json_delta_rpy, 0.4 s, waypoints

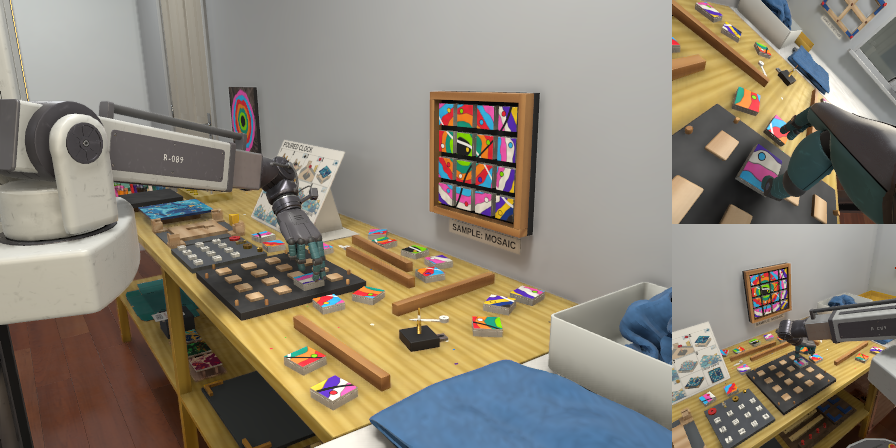R 470 280 862, 1 -4 -100, 29 -96 4, 67, tips 15 6 123, 24 88 123, 7 87 123, -8 30 73, -18 31 65. Base. Camera 268 -893 1289, 21 94 -26, 97 -23 -4

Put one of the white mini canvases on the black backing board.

{"arm": {"position": {"x": 5.6, "y": -19.1, "z": -10.2}, "rotation": {"roll": -3.6, "pitch": -1.3, "yaw": 0.1}, "thumb": {"thumb_x": -0.2, "thumb_y": 0.6, "thumb_z": 0.0}, "index": {"index_x": -0.2, "index_y": 0.3, "index_z": 0.2}, "middle": {"middle_x": 0.0, "middle_y": 0.6, "middle_z": 0.0}, "ring": {"ring_x": -0.2, "ring_y": 1.4, "ring_z": 4.5}, "little": {"little_x": -0.1, "little_y": 1.4, "little_z": 4.9}}, "base": {"forward": 0.2, "left": 0.0, "turn_left": 0.0}}
